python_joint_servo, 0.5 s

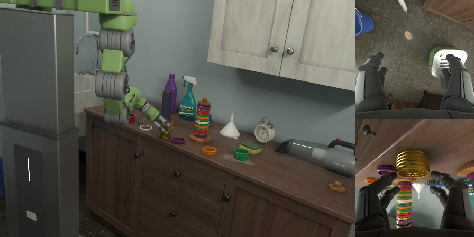R joints -19 -23 48 69 104 95 136, 525 -237 55, 46 -61 -65, 80 61 0, 70, tips 18 -45 146, 18 42 147, -18 43 147, -18 -43 147. L joints 45 -17 61 61 49 -134 95, 364 478 59, 0 0 -100, 0 -100 0, 126, tips 18 74 147, 18 -74 147, -18 -74 147, -18 74 147. Torso joints 734. Base. Camera -987 -876 646, 89 34 -31, 39 -92 9
right.servo_j([-0.330, -0.401, 0.846, 1.205, 1.813, 1.653, 2.372])
right.gripper.move(0.070)
right.move_thumb(0.018, -0.045, 0.146)
right.move_index(0.018, 0.042, 0.147)
right.move_middle(-0.018, 0.043, 0.147)
right.move_ring(-0.018, -0.043, 0.147)
left.servo_j([0.780, -0.296, 1.069, 1.069, 0.862, -2.332, 1.653])
left.gripper.move(0.126)
left.move_thumb(0.018, 0.074, 0.147)
left.move_index(0.018, -0.074, 0.147)
left.move_middle(-0.018, -0.074, 0.147)
left.move_ring(-0.018, 0.074, 0.147)
torso.move(0.734)
base.move(0.000, 0.000, 0.000)

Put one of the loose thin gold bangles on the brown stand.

right.servo_j([-0.330, -0.398, 0.839, 1.203, 1.816, 1.645, 2.381])
right.gripper.move(0.049)
right.move_thumb(0.018, -0.035, 0.146)
right.move_index(0.018, 0.022, 0.145)
right.move_middle(-0.018, 0.024, 0.145)
right.move_ring(-0.018, -0.023, 0.145)
